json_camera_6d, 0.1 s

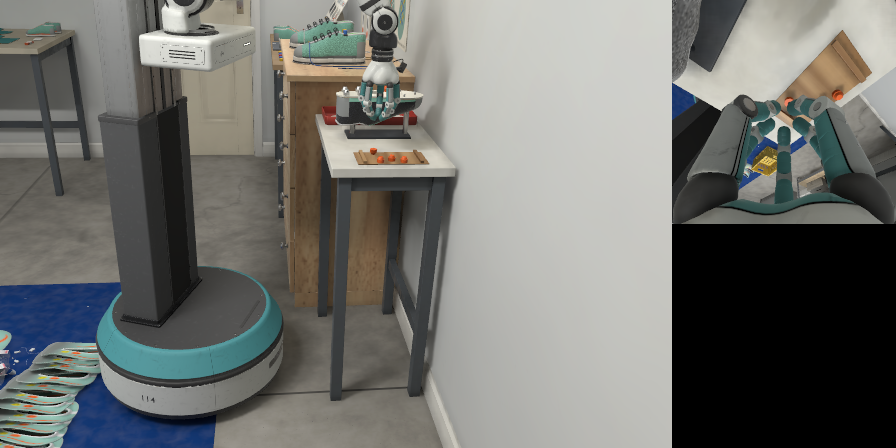R 119 -310 1686, -4 90 43, -11 43 -90, 24, tips 0 -20 147, 19 -6 147, 11 16 147, -12 16 146, -19 -6 147. Camera 1379, 3 -90 -43
{"arm": {"position": [0.119, -0.310, 1.686], "rotation": [0.993, 0.080, -0.084, -0.111, 0.427, -0.897], "gripper": 0.024, "thumb": [0.000, -0.020, 0.147], "index": [0.019, -0.006, 0.147], "middle": [0.011, 0.016, 0.147], "ring": [-0.012, 0.016, 0.146], "little": [-0.019, -0.006, 0.147]}}

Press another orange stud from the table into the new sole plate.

{"arm": {"position": [0.113, -0.284, 1.677], "rotation": [0.986, 0.096, -0.134, -0.163, 0.423, -0.891], "gripper": 0.024, "thumb": [0.000, -0.020, 0.147], "index": [0.018, -0.006, 0.147], "middle": [0.012, 0.016, 0.147], "ring": [-0.012, 0.016, 0.147], "little": [-0.018, -0.006, 0.147]}}
